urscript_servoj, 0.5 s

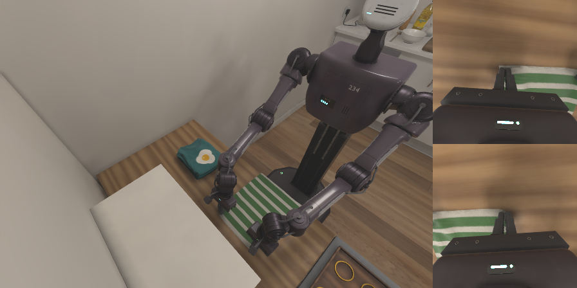R joints 45 0 -15 45 -38 -71 50, 674 -104 820, 21 6 -98, 1 -100 -6, 4. L joints 43 -3 -10 46 -28 -73 36, 679 97 820, 21 -10 -97, -3 -100 9, 3. Torso joints 766. Base. Camera 931 190 1725, -42 -51 -75, -75 66 -3
servoj([0.7776, 0.0038, -0.2703, 0.7817, -0.6653, -1.2411, 0.8757]) # right
rq_move(246) # right
servoj([0.7480, -0.0540, -0.1683, 0.7945, -0.4832, -1.2767, 0.6322]) # left
rq_move(248) # left
set_torso([0.766])
set_base([0.000, 0.000, 0.0000])

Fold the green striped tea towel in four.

servoj([0.6740, 0.0200, -0.2573, 1.0082, -0.7230, -1.3352, 0.9473]) # right
rq_move(255) # right
servoj([0.6343, -0.0337, -0.2068, 1.0360, -0.5024, -1.3647, 0.6920]) # left
rq_move(255) # left
set_base([0.000, 0.000, -0.0003])
